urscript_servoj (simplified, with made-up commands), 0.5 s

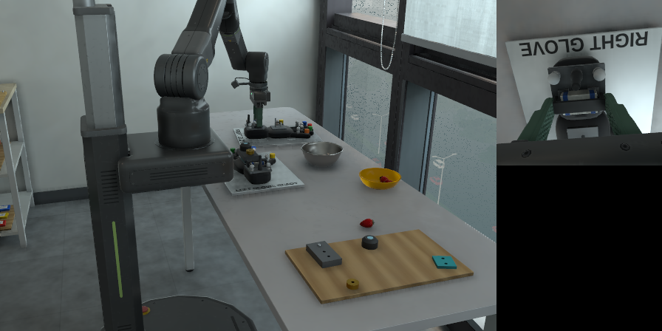R joints -59 64 71 0 45 66, 420 469 75, 0 0 -100, 13 99 0, 61. Torso joints 525. Base. Camera -165 -1411 637, 26 90 -35, 96 -28 0
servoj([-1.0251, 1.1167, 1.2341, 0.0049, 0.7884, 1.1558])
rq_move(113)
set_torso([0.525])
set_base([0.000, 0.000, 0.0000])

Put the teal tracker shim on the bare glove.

servoj([-1.0240, 1.0672, 1.2437, 0.0036, 0.8294, 1.1557])
rq_move(79)
set_base([0.000, 0.000, -0.0001])
